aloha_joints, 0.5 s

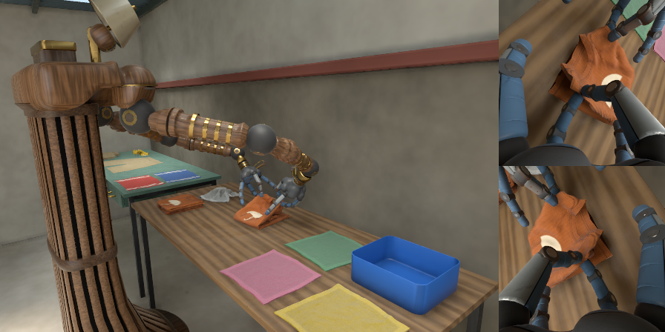R joints 51 80 -113 69 135 -58 74, 755 -286 96, 1 66 -75, 22 -74 -64, 0, tips 0 -11 175, 116 0 177, 2 8 173, -116 0 177. L joints 22 68 -96 71 104 -49 115, 758 -123 97, -1 -66 -75, -19 -73 65, 0, tips 0 12 176, 115 0 177, 2 -8 174, -116 0 177. Torso joints 381. Base. Camera -379 -1419 649, 62 75 -22, 77 -64 -4
[0.381, 1.190, -1.668, 1.233, 1.822, -0.847, 2.002, 0.00, 0.000, 0.012, 0.176, 0.115, 0.000, 0.177, 0.002, -0.008, 0.174, -0.116, 0.000, 0.177, 0.895, 1.398, -1.975, 1.198, 2.365, -1.011, 1.292, 0.00, 0.000, -0.011, 0.175, 0.116, 0.000, 0.177, 0.002, 0.008, 0.173, -0.116, 0.000, 0.177, 0.381, 0.000, 0.000, 0.000]

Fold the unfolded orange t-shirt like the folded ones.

[0.296, 1.259, -1.733, 1.182, 1.756, -0.883, 2.184, 0.00, 0.000, -0.001, 0.167, 0.116, 0.000, 0.177, 0.000, 0.010, 0.161, -0.115, 0.000, 0.177, 0.828, 1.471, -2.066, 1.232, 2.295, -0.930, 1.503, 0.00, 0.000, 0.000, 0.168, 0.116, 0.000, 0.177, 0.000, -0.009, 0.161, -0.116, 0.000, 0.177, 0.381, 0.000, 0.000, 0.000]
